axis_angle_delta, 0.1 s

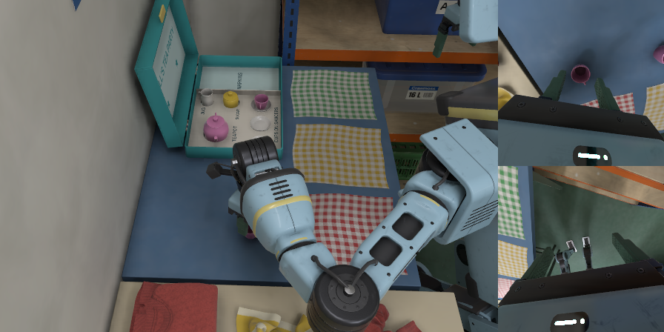R 478 -140 166, 0 0 -100, 0 -100 0, 110. L 274 557 59, 5 1 -100, 53 -85 2, 55. Base. Camera -296 833 948, 60 -28 -75, -43 -90 0

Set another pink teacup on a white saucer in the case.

left position: 0.0 0.0 -1.1
base: 0.0 0.0 0.0
